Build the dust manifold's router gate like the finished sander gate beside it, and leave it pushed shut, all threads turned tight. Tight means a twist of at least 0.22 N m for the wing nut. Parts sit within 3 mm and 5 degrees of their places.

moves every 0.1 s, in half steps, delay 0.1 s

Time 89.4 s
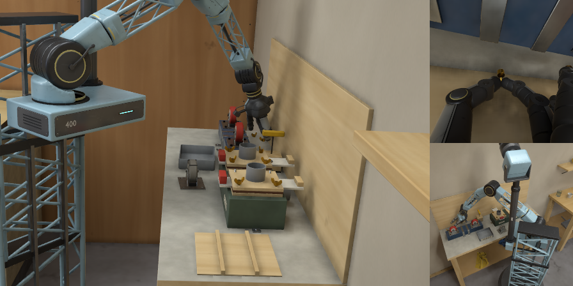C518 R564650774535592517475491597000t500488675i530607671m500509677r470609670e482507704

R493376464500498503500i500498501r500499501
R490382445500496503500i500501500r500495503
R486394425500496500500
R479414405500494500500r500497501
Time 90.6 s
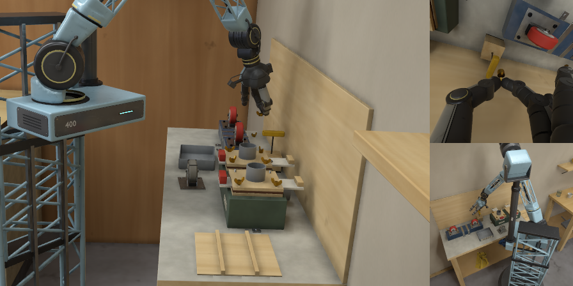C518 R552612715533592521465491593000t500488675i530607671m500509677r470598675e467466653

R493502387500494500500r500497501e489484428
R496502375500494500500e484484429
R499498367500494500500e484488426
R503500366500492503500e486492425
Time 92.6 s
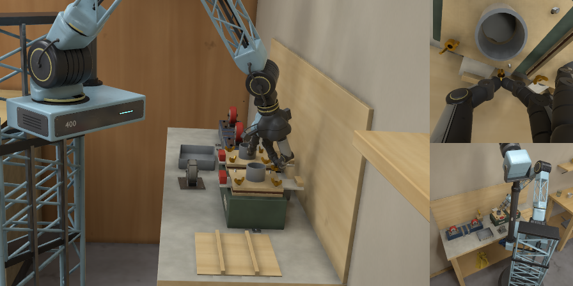C518 R557629626528592526450491586000t500488675i530607671m500509677r470594676e467475591

R495500504
R492500507
R491500508503500500500
R492500509
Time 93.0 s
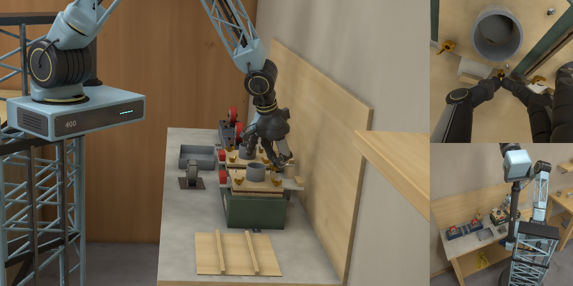C518 R556629627528592526450491586000t500488675i530607671m500509677r470594676e467474592

R492502507501502502500
R492500509501502502500
R492502509e502498506
R495506504e504502505
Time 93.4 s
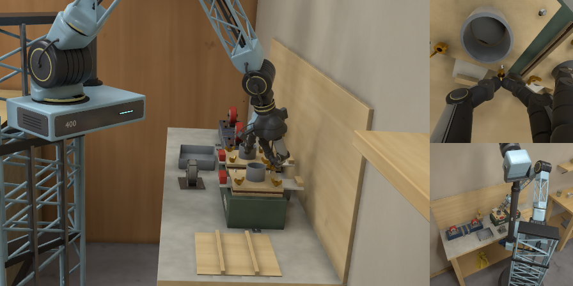C518 R554629629528592527451489586000t500488675i530607671m500509677r470594676e467474591

R497510503e507506499
R498512501e507508496
R499512498e507508496
R499510498e506506498
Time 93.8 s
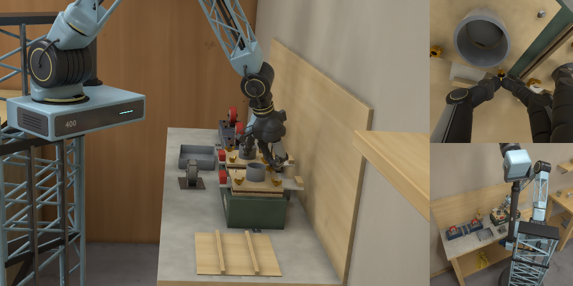C518 R554631629528592527451489586000t500488675i530607671m500509677r470594676e468475591

Re504502499
R499498498
hold
hold
hold
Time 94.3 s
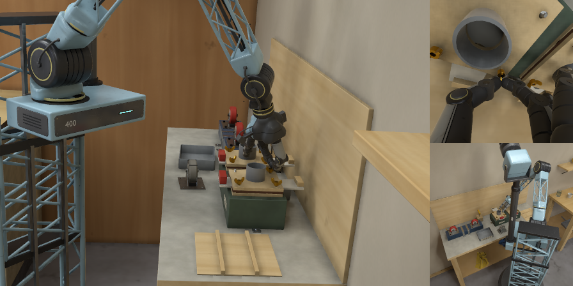C518 R554632629528592527451489586000t500488675i530607671m500509677r470594676e469475591

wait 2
R499498498t500505498i500501500m500492497
Rt500501500m500499500
Rt500499500m500501500
R499494498i500500501
R497480500t500499499i500498502m500500499
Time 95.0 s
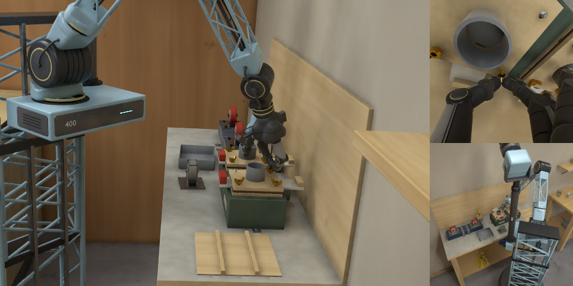C518 R554632629528592527451489586001t500487675i530607671m500511678r470594676e469475591

R500460503t500499499i500499501m500500499
R500432513501500502500t500495500i500504497m500505500r500506497
R500416531501502502500t500490501i500512491m500510501r500516491
R500422568504504502500t500487501i500510493m500513501r500517491
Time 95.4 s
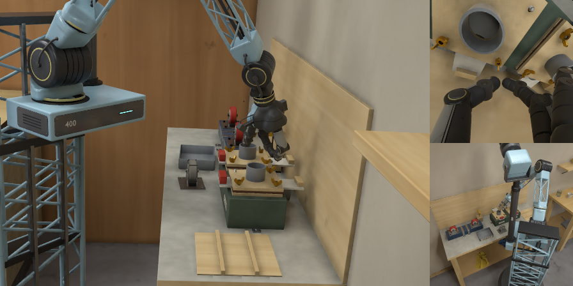C518 R554621630527592528451488586005t500485675i530606671m500513677r470597675e464470593

R501442602505504503500t500486501m500513501r500516490
R502470619507506505500t500486500i500514489m500513500r500514490
R503488626505506503500t500487500i500509492m500513500r500513490
R500496629507506502500t500487500i500508493m500513500r500509493e520498570
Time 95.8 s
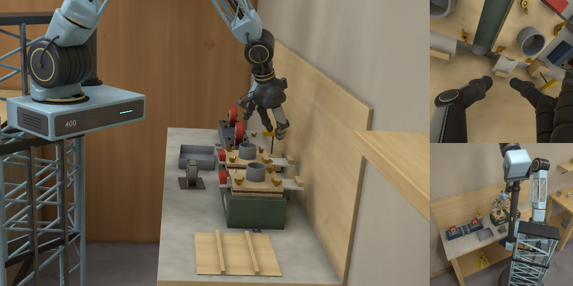C518 R554611652526592530455484588035t500470676i530618663m500528678r470616663e459463605

R500498629507506502500t500487500m500512500r500506496
R499500628508506503500t500487500i500503497m500512500
R500500626508508503500t500487500m500512500
R501500628507506502500t500487500i500501499m500512500
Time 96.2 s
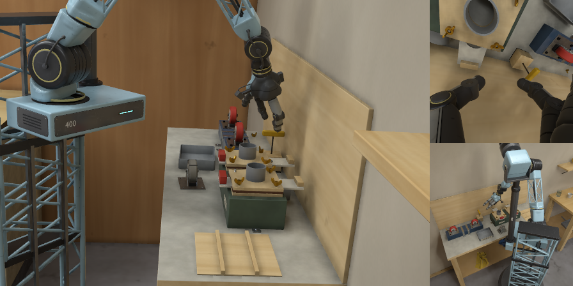C518 R554611679526591533460479589063t500456676i530624658m500542678r470624657e464464620

R500500629505506503500t500487500m500512500
R500500629505506503500t500487500m500512500
R500500626507506502500t500487500m500512500
R500498626507506502500t500487500m500512500e512514579
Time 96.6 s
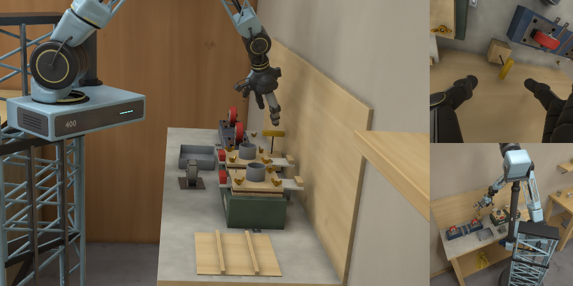C518 R555611707525590536465474590091t500442676i530625657m500556679r470624657e469466636

R500498626507508502500t500487500m500512500e511516583
R500500629507508502500t500486500m500512500e509518582
R501500628507506502500t500488500m500512499e508522580
R500500626507506502500t500488500m500512500e505526580
